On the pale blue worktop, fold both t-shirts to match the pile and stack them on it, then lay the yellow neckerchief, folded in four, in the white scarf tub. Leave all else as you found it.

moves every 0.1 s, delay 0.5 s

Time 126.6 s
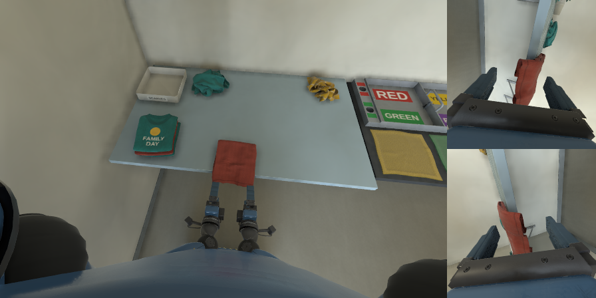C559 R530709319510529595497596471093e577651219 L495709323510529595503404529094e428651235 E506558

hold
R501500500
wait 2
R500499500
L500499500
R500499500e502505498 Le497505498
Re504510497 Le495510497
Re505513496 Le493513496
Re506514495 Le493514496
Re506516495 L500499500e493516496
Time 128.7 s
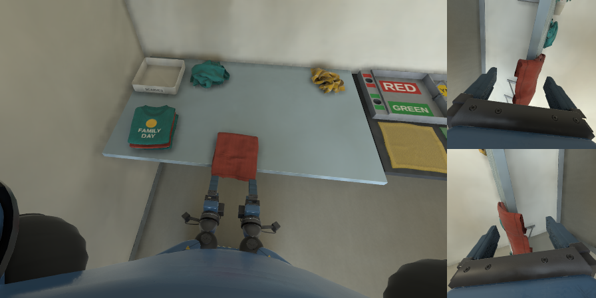C559 R530693320510530595497595470093e582650215 L495693323510530595503404529094e422650232 E506558

R499501500507500499500 L500502499507500500500
R498502500510500499500 L500502499510500499500
R498502500512500499500 L500502500512500499500
R498502500513500499500 L501502500513501499500
R498502500513500499500 L500502500513500499500
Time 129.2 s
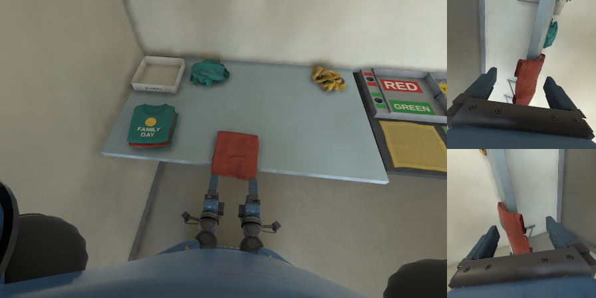C559 R530692319510530595497596471093e582649215 L494692323510529595503404529094e422649232 E506558

R498502500513500498500 L500503500513500499500
R499503500513500498500 L501503500513500499500
R500503500513500499500 L500503500513500498500
R500503501513500499500 L500503500513500498500
R500504502513501499500 L500504502513500499500
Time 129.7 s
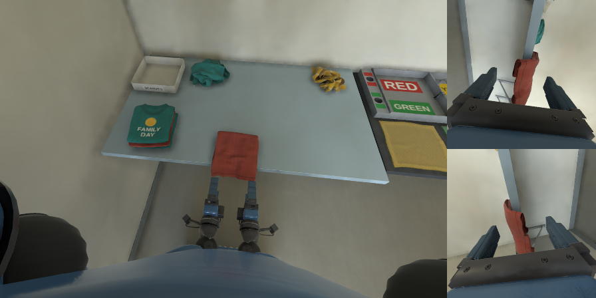C559 R529693319510508599499600492093e579651220 L495693323511508599501400508094e426651235 E506558

R501505504513501499500 L500505504513500499500
R501504506513500498500 L500504506513500499500
R501503508512500498500 L501502508512500499500
R501500513510500499500e476504521 L502500513510500499500
R502497518509500499500 L502497518508500499500
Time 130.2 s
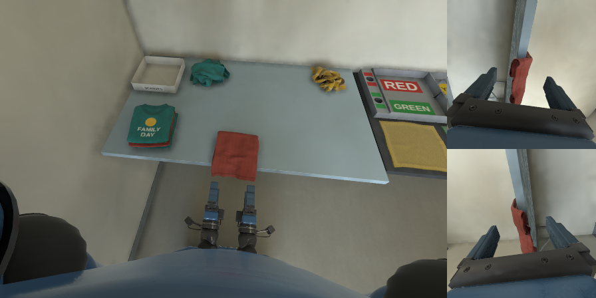C559 R529695320510482598502598517093e570654226 L495695323511482598498402482094e436653239 E506558

R503495521506500499500 L502495521506500499500
R503495522 L502494522
R502495517501500500500 L502495518501500500500
R501496512 L501496512
L500498506
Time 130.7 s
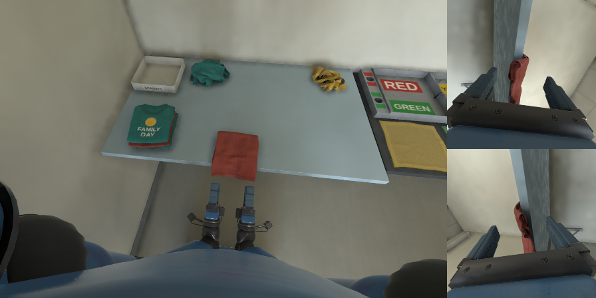C559 R529696324510462592504592538093e558655235 L495696327510462592496407462094e449655246 E506558

hold
R500500500
hold
hold
hold
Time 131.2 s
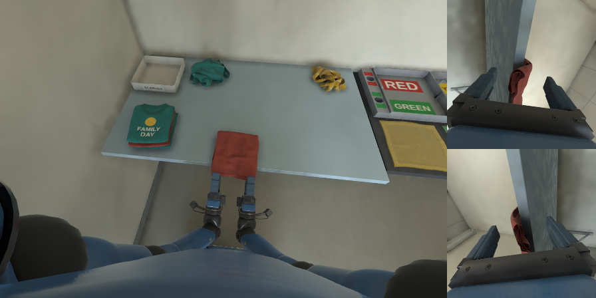C559 R530693334509456589505590544093e553654242 L496693337510456589496410456094e456655252 E506558

hold
R499500499 L501500499
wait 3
R500498501500500500491 L500498501500500500490
R500495501500500500479 L500495501500500500478
R500494501 L500494501
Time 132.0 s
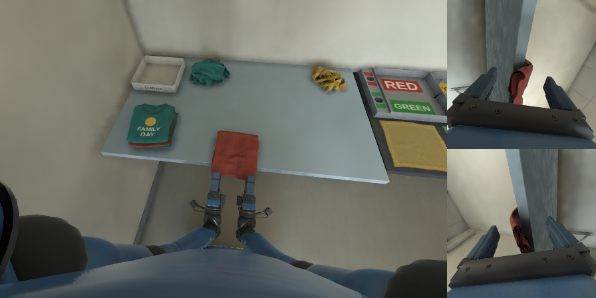C559 R530693334509456589505590543093e553654243 L496693337510456589496410457094e456655252 E506558

R500494501500500500476 L500495501500500500470
R500495502 L500494502
R500495503498500500488 L500494503499500500486
R500495503 L500495503498500500500
R500495503498500501488 L500496503497500500488
R501496503498500501500 L501496503
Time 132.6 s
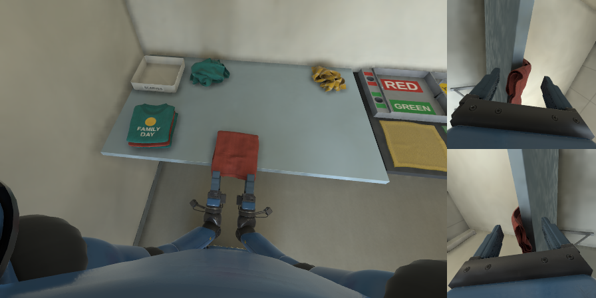C559 R530691335509456589505590543066e554655240 L497691338510457589496410457069e454655250 E506558

R501497503498500500488 L501497503498500500488
R500498503497500500500 L500498503497500500500
R500499503497500500488 L500499503497500501490
R500500503498500500500 L501500503498500501490
R501501503498500500494 L501501503498500500493
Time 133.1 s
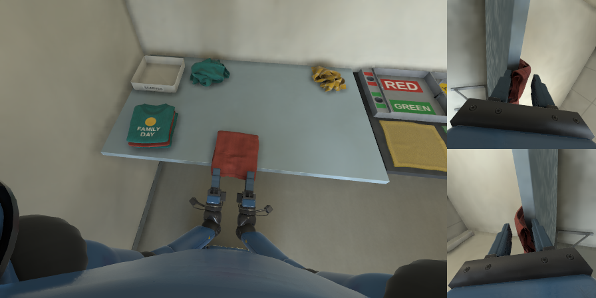C559 R530688336510459591504591541036e557655237 L497688340510459591496409460036e451655247 E506558

R501501503498500500494 L500501503498500500493
R500501503498500500500 L500501503498500500493
hold
R500500500 L500500500500500500495
hold
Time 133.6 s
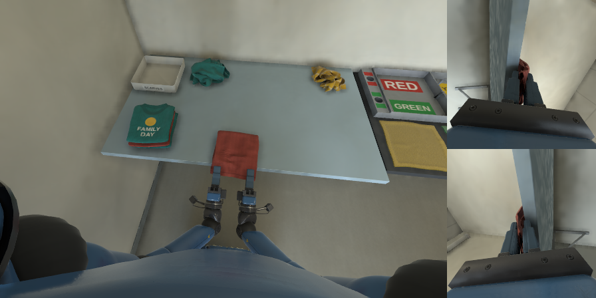C559 R530688338509463593504593536009e558655235 L497688341511464593497407464014e449655246 E506558

hold
hold
hold
hold
hold
R500494500496500501500 L500494501496500500500
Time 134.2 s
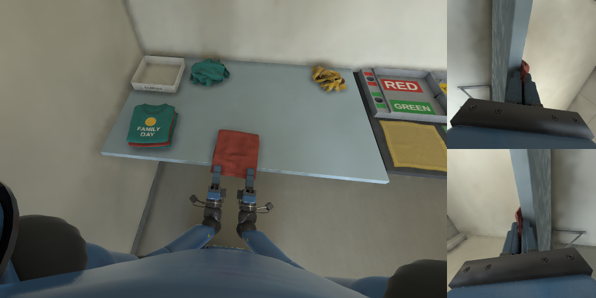C559 R530688339509465593504594534009e558655235 L497688342511465593496406466008e449655246 E506558

R501488501492501501500 L500488501492499501500
R501482501490501501500 L500482500490499502500
R500478501488500501500 L500479501488500501500
R500478502486500502500 L500479503486500501500
R500480504486500502500 L500480504486500502500
R501481506486500501500 L501481505486500502500
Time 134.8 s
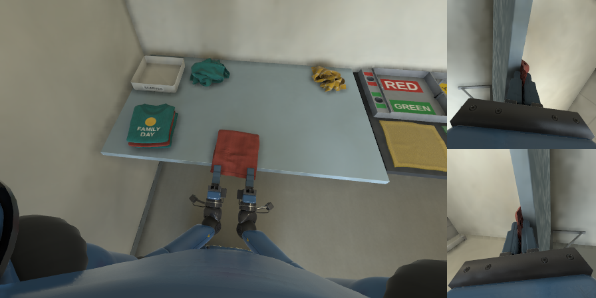C559 R530687339510469595503595530009e561655230 L497687342510470595497405470008e445655242 E506558

R501482507486500501500 L501482507486500501500
R501482508486500502500 L500482509486500501500
R501483509485500502500 L501482509485500501500
R501483510485500501500 L501483509485500502500
R501483510486500501500 L501484510486500502500
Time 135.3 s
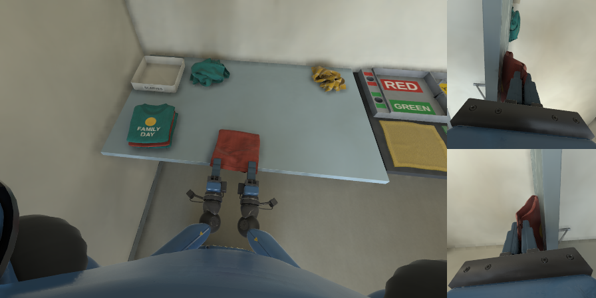C559 R531677340511491599501600509009e568653222 L497677344510491599500400491008e437653234 E506558

R501484511486500501500 L502484512485500502500
R501484513485500501500 L502484513485500502500
R501484515485500502500 L502484514485500502500
R501484516485500502500 L502484516485500502500
R501485515487499501500 L502485515487500501500
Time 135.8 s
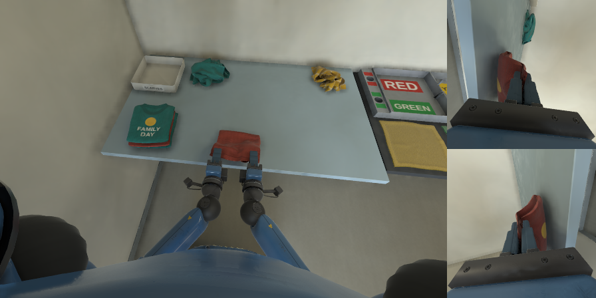C559 R531666346511521597498598479009e566653221 L498666349510521597502402521008e438653233 E506558

R501487513489499501500 L502487513489500501500
R501490510491500501500 L502490510491500501500
R501493507494500501500 L501493507494500501500
R500496504497500500500 L500496504
L500499501499500500500
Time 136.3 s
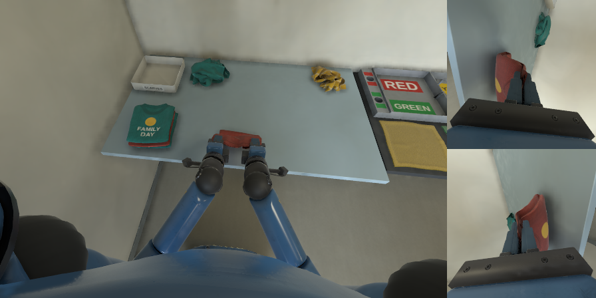C559 R532657353510547588495588453009e558655235 L499657357509547588505412547008e450655246 E506558

hold
hold
hold
hold
hold
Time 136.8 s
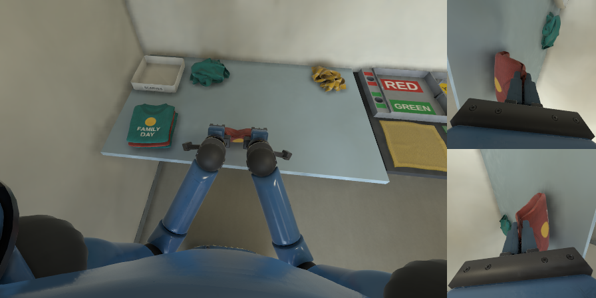C559 R532653357508557582494582443009e554654243 L499653361509557582507418557008e455654253 E506558

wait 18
L500499500
R500496499e500497500 L500496500e500497500
R500490499e500491500 L500491500e500491500
R500485500e500485500 L500485500e500485500
R500481500e500481501 L500480499e500481500
R500476500e499479502 L500476499e501480501
R500474500e499479502 L500475500e501479502
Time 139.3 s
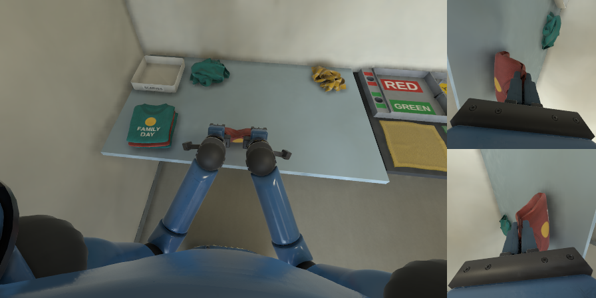C559 R532652357509557582494582443009e554654243 L499653361509557581506418557008e455654253 E506558

R500476499e499479501 L500476500e501479501
R500479500e500479500 L500478500e500479500
R500480500e500479500 L500479500e500479500
R500479500e500479500 L500479500e500480500
R500479499e500480500 L500479500e500480500
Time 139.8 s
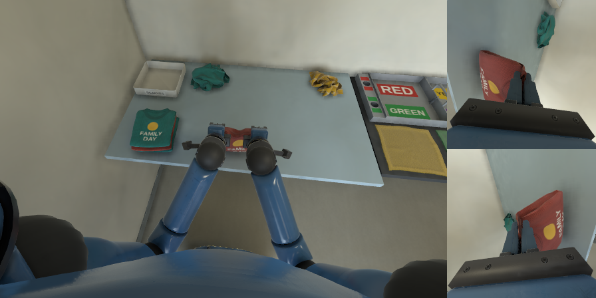C559 R532651358509557582494582443009e554654244 L499651361509557581506418557008e455654254 E506558

R500480499e500480500 L500481500e499480499
R500481500e500480500 L500481499e499480499
R500480500e500480500 L500480499e499480499
R500479500e500480500 L500479500e500480500
R500479500e500480500 L500479500e500480500
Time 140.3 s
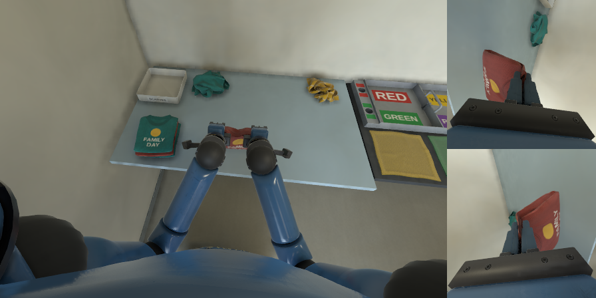C559 R532651358509557582494582443009e554655244 L499651361509557581506418557008e455656254 E506558

R500480500e500480500 L500480500e500480500
R500480500e500480500 L500480500e500480499
R500480499e500480500 L500480500e499480499
R500483499e501480498 L500483500e499480498
R500488500e501482497 L500488500e498482497
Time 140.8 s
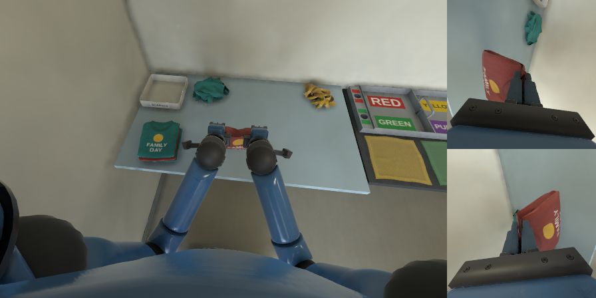C559 R532651358509557582494582443009e554656244 L499651361509557581506418557008e455656254 E506558

R500494500e501490499 L500494499e498490498
hold
L500499500
hold
hold
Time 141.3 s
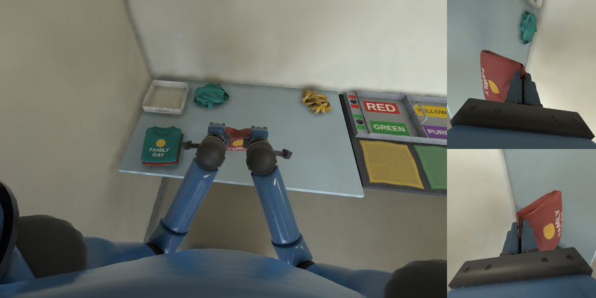C559 R532652357509557582494582443009e554655244 L499652361509557581506418557008e455656254 E506558

hold
hold
hold
R497501494498501501500 L496501494498500500500
R493503487496501501500 L492504488496501501500
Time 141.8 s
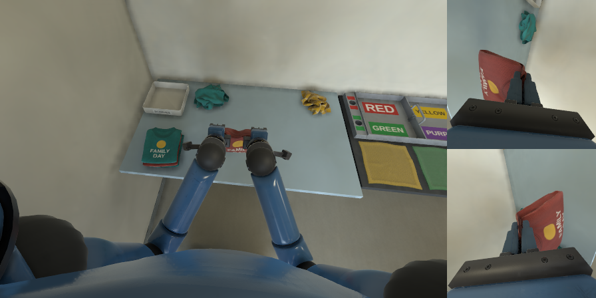C559 R532653357509557582494582443009e554654243 L499653361509557581506418557008e455654253 E506558

R489505479494501501500 L489505482494502501500
R486506475492502501500 L486506477492502501500
R485507473491502501500 L485506475492501501500
R485507473492502501500 L485507475492501502500
R486507474492502501500 L485508476491502502500
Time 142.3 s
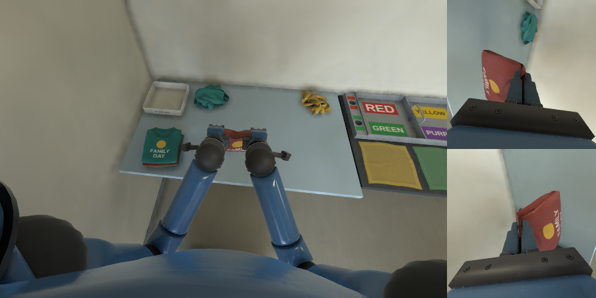C559 R531653356509559580493581442009e554654243 L498653359509559580507419559008e454655253 E506558

R486507474491501502500 L486507476491502501500
R486507474491501502500 L486507476492501501500
R485507473491502502500 L485507475492501502500
R485507473491502501500 L485507475491502502500
R485506473492502501500 L485507475491502501500
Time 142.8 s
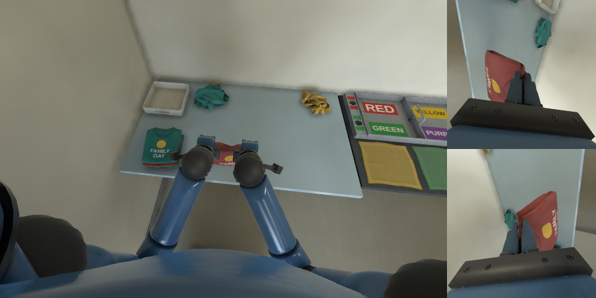C559 R524657342510570571490572431009e555655241 L491657347510570571511429569008e450655246 E506558

R485506473492502502500 L485507476492502501500
R486507474491502502500 L485507476492501501500
R487506476492501501500 L487506478492501501500
R489505479493501501500 L489505481493501501500
R492503485495501501500 L491504486495501501500
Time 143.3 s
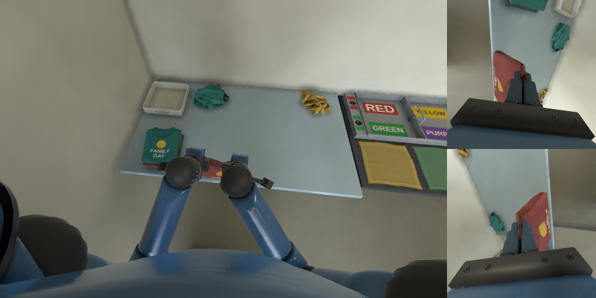C559 R515661326510581557485558420009e554655240 L482661332510582557515442580008e445654236 E506558

R494502490496501501500 L494502491497501501500
R497501495 L497501495
hold
R500500500
hold
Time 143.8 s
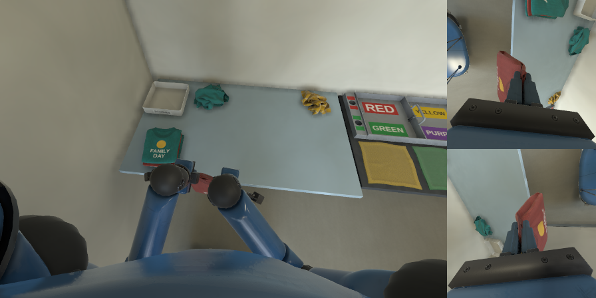C559 R508664314510588546482547414009e552655240 L475665321510588546518453586008e444653229 E506558

hold
B502501501
B506505504
L500500501499500500500 B512509509
B518514513
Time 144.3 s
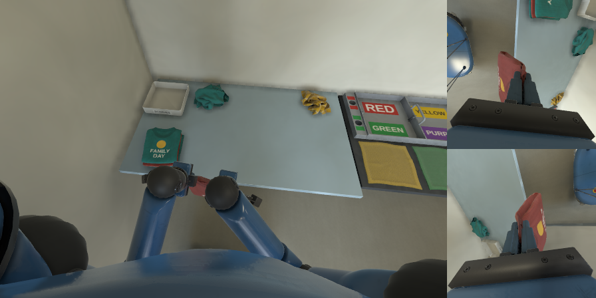C559 R507665312510589544481545413009e552655240 L474665319510589545519454587008e443653228 E506558

B524518516
B529522519
B533524522
B535526525
B537528526
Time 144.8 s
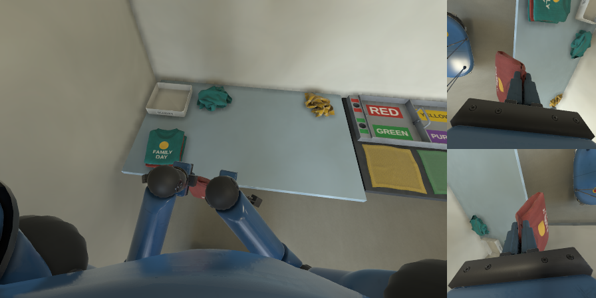C559 R507664313509589545481546413009e551655242 L474665320509589545519454587008e443653230 E506558

B538530527
B539530527
B538529527
B536527525
B534525523
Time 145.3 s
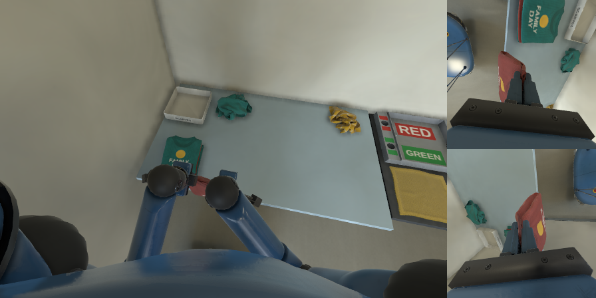C559 R507665312509589544481545413009e552655240 L474665319510589544519455587008e443653229 E506558

B531523521
B526520519
B521516515
B516512511
B510508507
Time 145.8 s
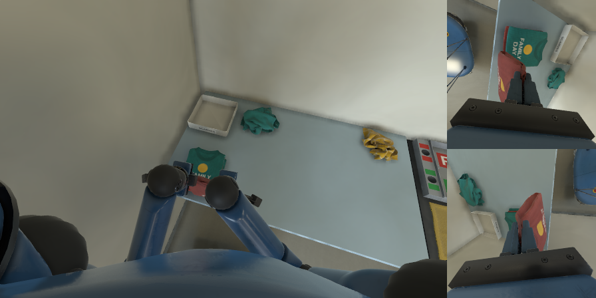C559 R508665312510589544481545413009e553654240 L474665319510589544519455587008e444653228 E506558

hold
hold
hold
R501499498
hold
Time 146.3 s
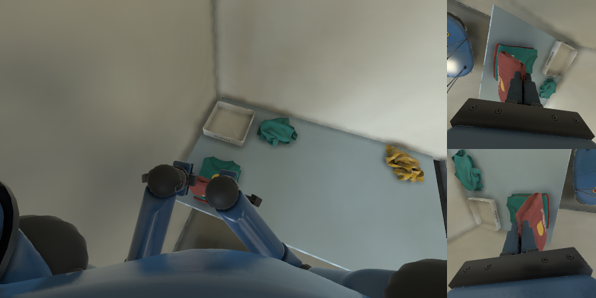C559 R508665312510589544481545413009e553654239 L474665319510589544519455587008e445653228 E506558

hold
hold
E502502
E507507
E509509
